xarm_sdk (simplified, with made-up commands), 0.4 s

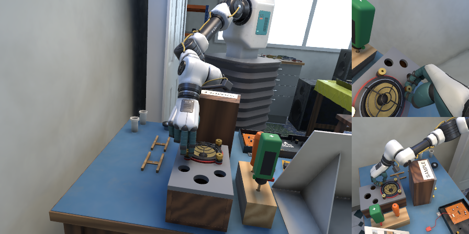R 428 -691 137, 0 1 -100, 74 -67 0, 8, tips 14 36 124, 24 59 125, 5 58 124, -10 43 56, -22 42 51. Base. Camera 879 -1057 456, -76 54 -36, 55 83 7
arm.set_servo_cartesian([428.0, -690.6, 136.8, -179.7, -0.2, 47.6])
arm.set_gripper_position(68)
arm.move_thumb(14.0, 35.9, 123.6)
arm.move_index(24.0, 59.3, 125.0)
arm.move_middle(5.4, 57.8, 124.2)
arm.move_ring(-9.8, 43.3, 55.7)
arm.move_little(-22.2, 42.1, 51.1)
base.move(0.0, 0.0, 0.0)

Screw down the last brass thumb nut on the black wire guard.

arm.set_servo_cartesian([429.5, -690.1, 137.9, -180.2, -0.1, 40.1])
arm.set_gripper_position(0)
arm.move_thumb(21.8, 60.3, 112.7)
arm.move_index(20.8, 44.8, 119.1)
arm.move_middle(5.0, 47.7, 119.4)
arm.move_ring(-9.9, 43.5, 55.6)
arm.move_little(-21.7, 41.6, 51.3)
